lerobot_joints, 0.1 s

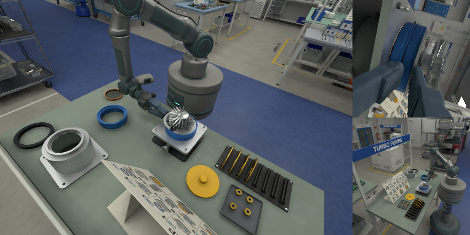R joints 15 57 125 62 80 -91, 356 136 118, -23 96 -17, -3 17 99, 13. Torso joints 241. Base. Camera 740 572 647, -53 -49 -69, -74 66 10
{"j1.pos": 14.9, "j2.pos": 56.6, "j3.pos": 124.5, "j4.pos": 62.0, "j5.pos": 79.6, "j6.pos": -90.7, "grip.pos": 14, "t1.pos": 240.9, "forward.pos": 0.0, "left.pos": 0.0, "turn_left.pos": 0.0}

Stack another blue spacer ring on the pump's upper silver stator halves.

{"j1.pos": 13.6, "j2.pos": 56.6, "j3.pos": 125.4, "j4.pos": 63.5, "j5.pos": 79.3, "j6.pos": -91.4, "grip.pos": 14, "t1.pos": 240.9, "forward.pos": 0.1, "left.pos": 0.0, "turn_left.pos": 0.0}
